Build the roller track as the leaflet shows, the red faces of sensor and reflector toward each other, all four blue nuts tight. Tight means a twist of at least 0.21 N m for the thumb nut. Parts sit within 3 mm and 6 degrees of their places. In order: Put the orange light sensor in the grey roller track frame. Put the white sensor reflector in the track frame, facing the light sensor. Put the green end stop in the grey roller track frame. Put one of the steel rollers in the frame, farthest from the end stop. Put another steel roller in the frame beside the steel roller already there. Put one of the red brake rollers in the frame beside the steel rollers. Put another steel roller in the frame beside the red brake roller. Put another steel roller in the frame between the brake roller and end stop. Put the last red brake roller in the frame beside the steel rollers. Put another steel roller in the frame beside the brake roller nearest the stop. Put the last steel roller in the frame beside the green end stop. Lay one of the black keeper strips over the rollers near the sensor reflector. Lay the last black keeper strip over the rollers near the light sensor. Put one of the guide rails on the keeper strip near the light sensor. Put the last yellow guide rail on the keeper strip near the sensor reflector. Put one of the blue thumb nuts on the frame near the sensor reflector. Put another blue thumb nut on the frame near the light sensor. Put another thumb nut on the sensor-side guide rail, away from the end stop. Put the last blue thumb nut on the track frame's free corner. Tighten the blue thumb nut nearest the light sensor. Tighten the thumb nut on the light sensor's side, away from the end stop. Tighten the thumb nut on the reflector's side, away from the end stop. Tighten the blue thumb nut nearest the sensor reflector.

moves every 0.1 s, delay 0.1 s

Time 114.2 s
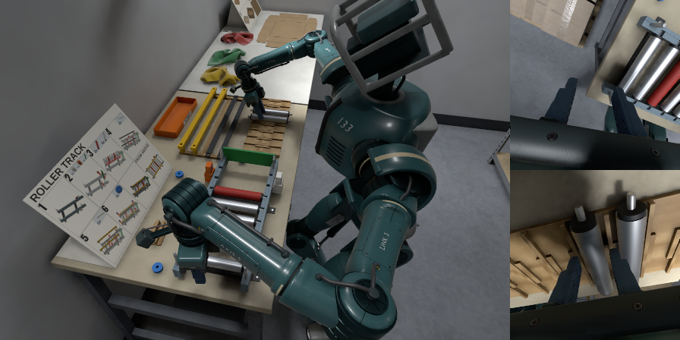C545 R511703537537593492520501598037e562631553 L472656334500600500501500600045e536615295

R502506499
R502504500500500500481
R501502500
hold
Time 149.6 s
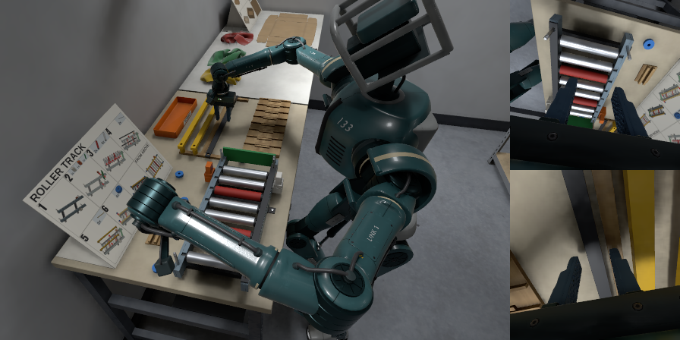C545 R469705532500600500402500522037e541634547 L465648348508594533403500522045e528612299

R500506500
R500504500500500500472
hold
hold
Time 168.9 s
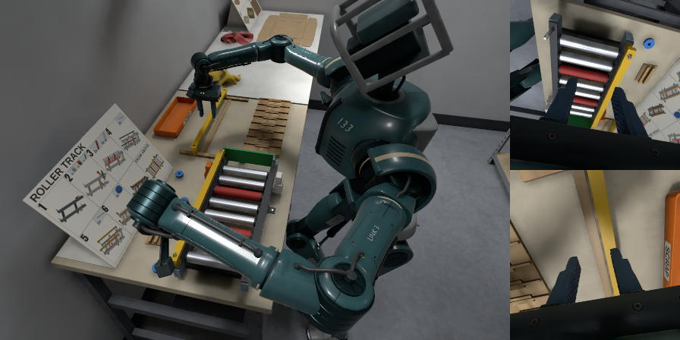C545 R456685514500600499402500522039e527629539 L465648348508594534403500522045e529612299

R498511543
R499511530
R499511518
R499510508
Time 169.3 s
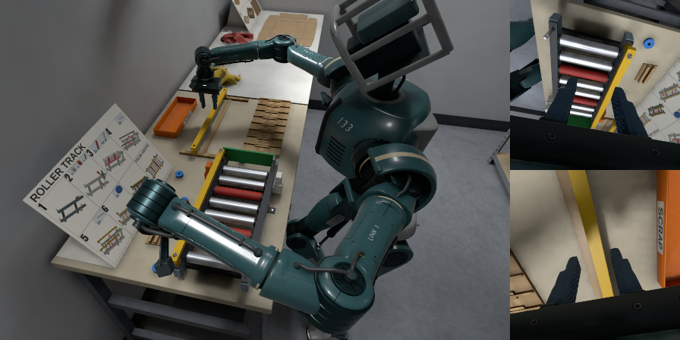C545 R455690534500600499402500522039e530631541 L465648348508594534403500522045e529612299

R499508503
R500506500
hold
R500501500
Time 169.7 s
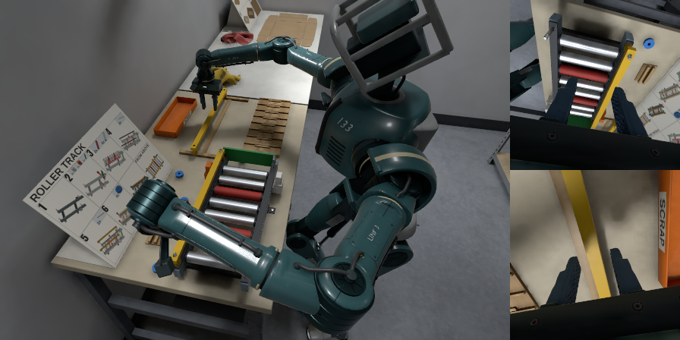C545 R455693535500600500402500522039e529632541 L465648348508594534403500522045e529612299

hold
hold
hold
R501508499
R502515499
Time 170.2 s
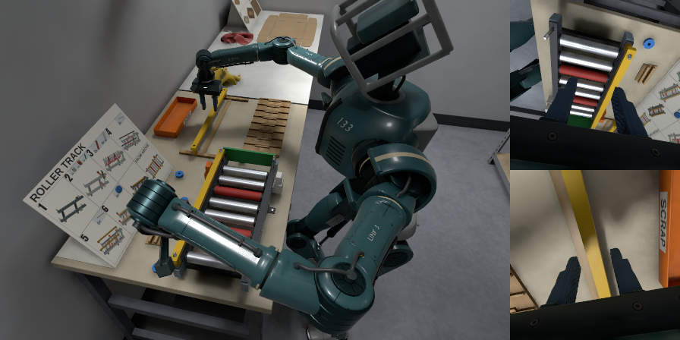C545 R455693535500600500402500522039e529632541 L465648348508594534403500522045e529612299

R502518500
R501517500
R500513499
R500510500
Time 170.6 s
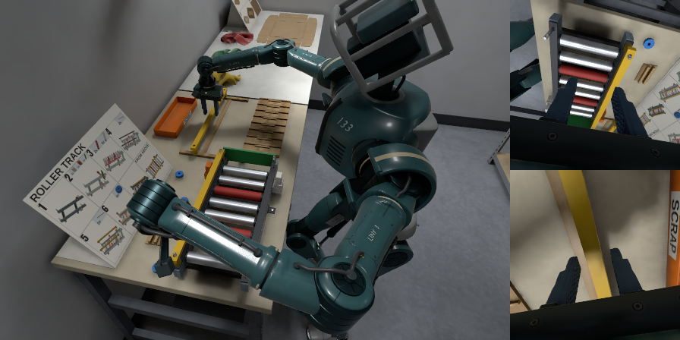C545 R455701535500600500402500522039e529634540 L465648348508594534403500522045e529612299

R500506500
R500504500500500501470
hold
hold
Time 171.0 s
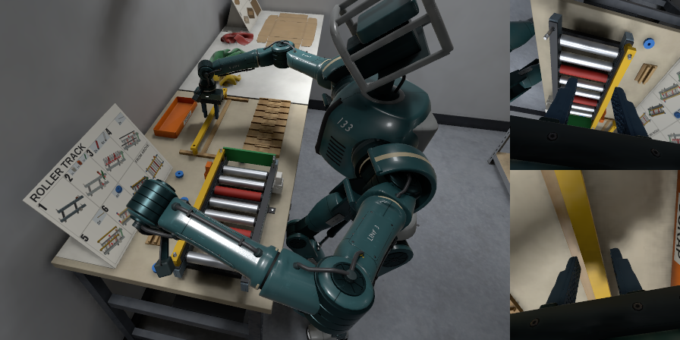C545 R455703534499600499402499522038e529635540 L465648348508594534403500522045e529612299

hold
hold
hold
R500498500
R500489500
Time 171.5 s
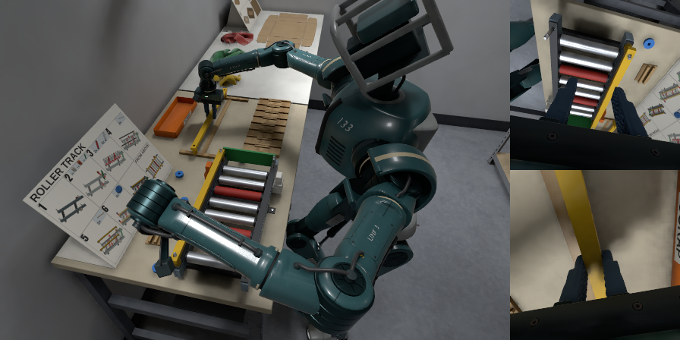C545 R455703535499600499402499522019e530635540 L465648348508594534403500522045e529612299

R500476499
R502462494
R504452487
R509452476500500499500
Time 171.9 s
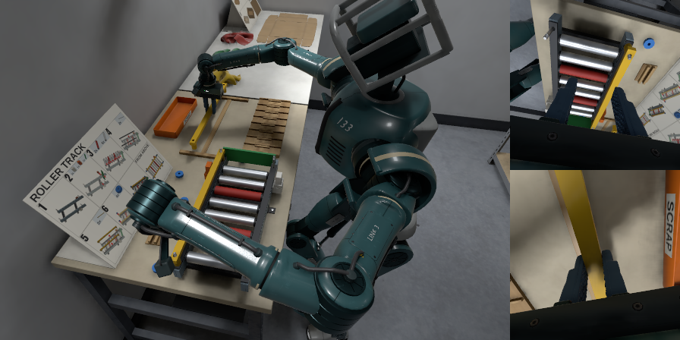C545 R456691533499600500402499522019e531630542 L465648348508594534403500522045e529612299

R513456464
R517470454e503489501
R520482447e499491499
R521490444
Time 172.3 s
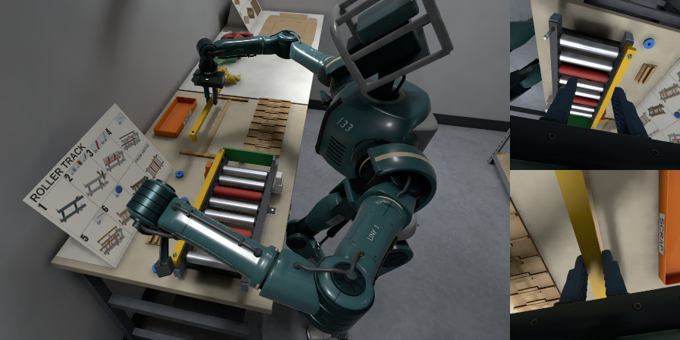C545 R461676519499600500402499522019e532626543 L465648348508594534403500522045e529612299

R522493441
R522494441
R522494441
R521494442
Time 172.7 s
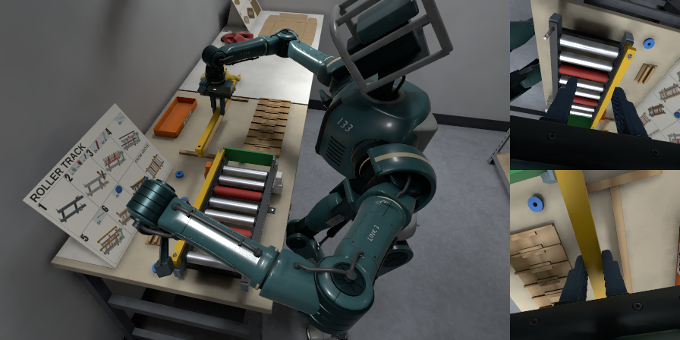C545 R472672492499600501402499522019e527625539 L465648348508594534403500522045e529612299

R521495442e478494482
R522495442
R522494442
R522494442
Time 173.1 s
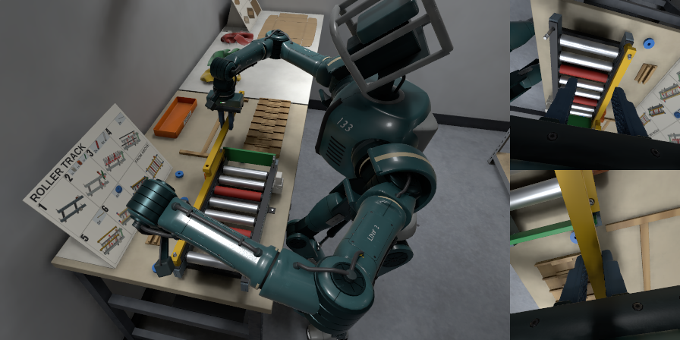C545 R480670470500600500402500522019e520623533 L465648348508594534403500522045e529612299

R522494442
R522494442
R522494442e474491454
R522494442e477488450
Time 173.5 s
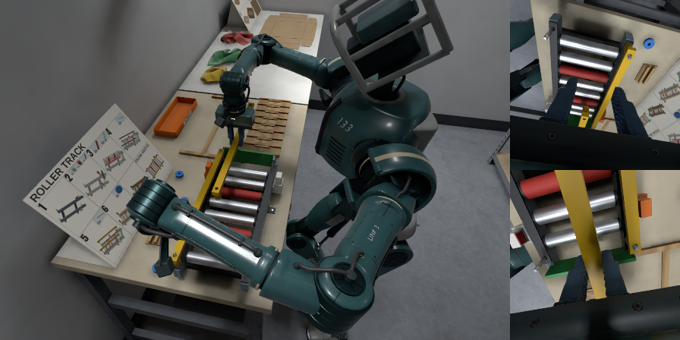C545 R490667442500600500402500522019e504620512 L465648348508594534403500522045e529612299

R522495442500500501500
R522495442
R522496444
R521501446
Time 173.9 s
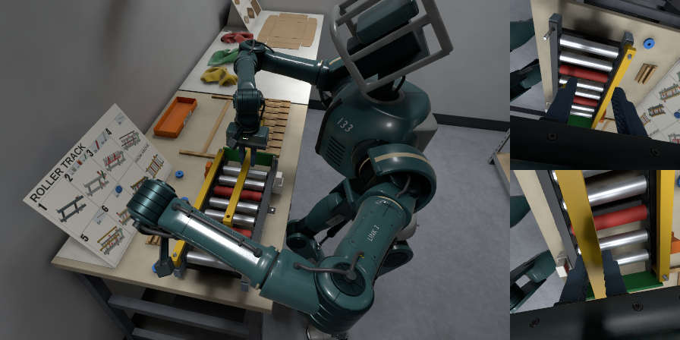C545 R499665420499600501402499522019e498616495 L465648348508594534403500522045e529612299

R519507450
R513514464
R508518479
R503516491
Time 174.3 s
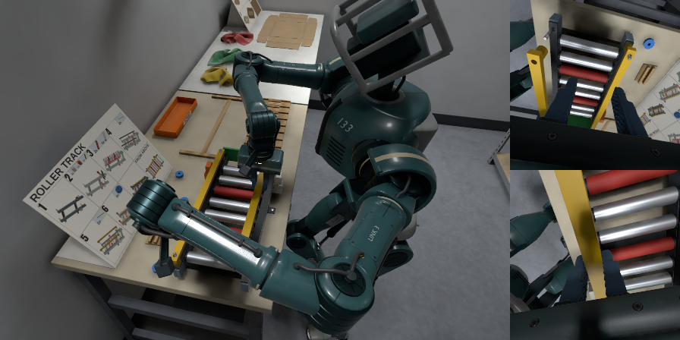C545 R507669399500600501402500522019e496618472 L465648348508594534403500522045e529612299

R501512497
R500508500
R500505500
R499502500
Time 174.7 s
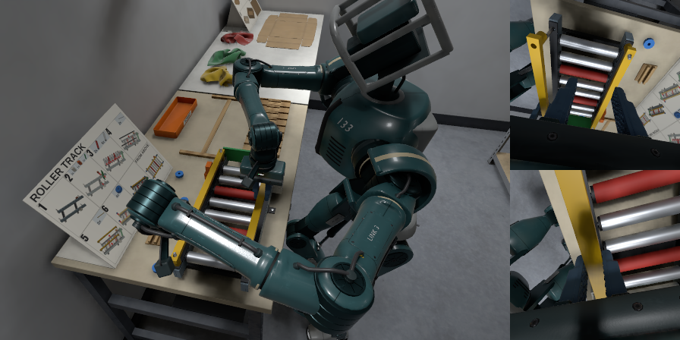C545 R507674397500600500402500522019e496620471 L465648348508594534403500522045e529612299

hold
hold
hold
R502503506
R503507510500500499500
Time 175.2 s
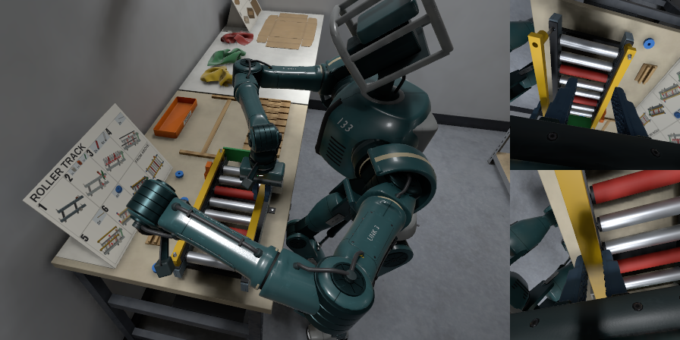C545 R507674397500600500402500522019e496620472 L465648348508594534403500522045e529612299

R502508508
R500506503
R500506500
R500506500
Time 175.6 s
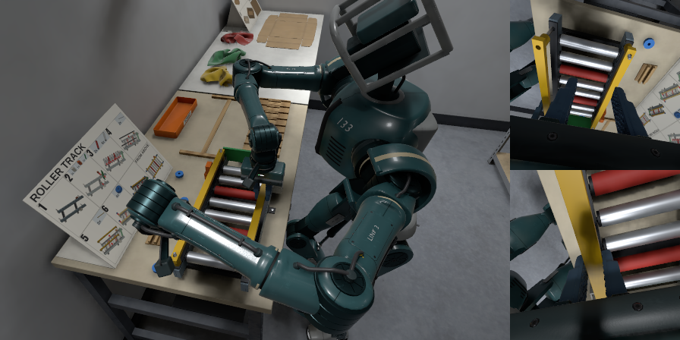C545 R508678400501600500402501522019e495622474 L465648348508594534403500522045e529612299

R500505500
R500504500
hold
hold
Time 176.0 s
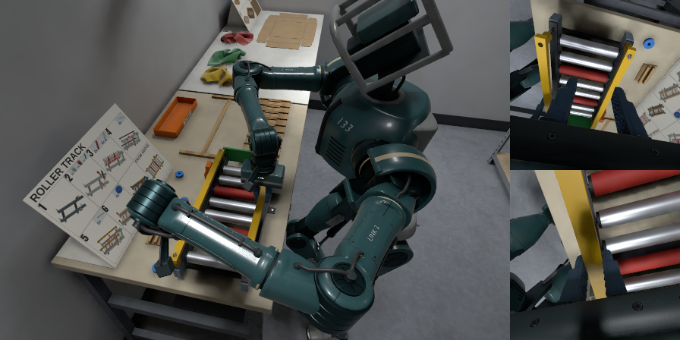C545 R508680400501600500402501522019e495623474 L465648348508594534403500522045e529612299

hold
R500507500
R500515500
R500518500
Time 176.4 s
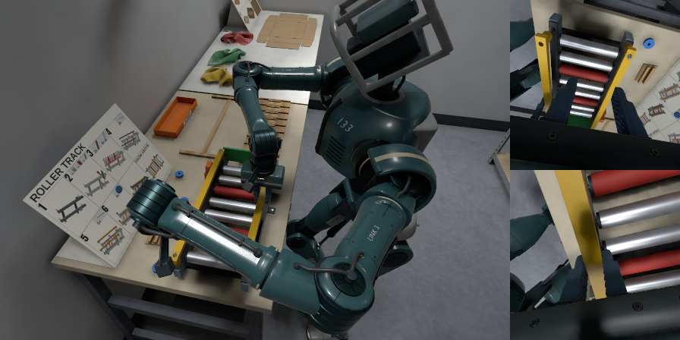C545 R508682400501600500402501522019e495625474 L465648348508594534403500522045e529612299

R500516501
R500513500
R500509500
R500505500
